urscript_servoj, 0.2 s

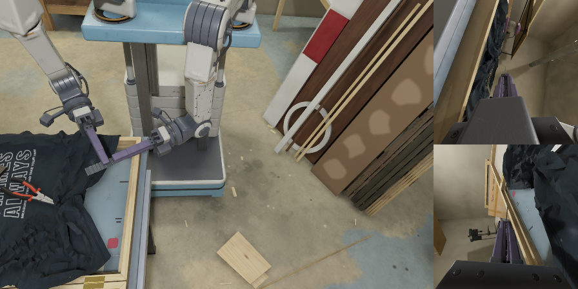R joints 22 62 132 131 79 79, 728 -174 91, 81 47 -34, -30 -17 -94, 0. L joints -21 77 108 141 94 -73, 718 -145 89, 50 -87 0, 30 17 94, 7. Torso joints 809. Camera 1173 7 702, -63 13 -77, 9 99 10
servoj([0.3915, 1.0848, 2.3011, 2.2784, 1.3775, 1.3749]) # right
rq_move(255) # right
servoj([-0.3617, 1.3434, 1.8844, 2.4559, 1.6375, -1.2720]) # left
rq_move(233) # left
set_torso([0.809])

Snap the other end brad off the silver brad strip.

servoj([-0.3692, 1.3435, 1.8751, 2.4641, 1.6304, -1.2654]) # left
rq_move(228) # left
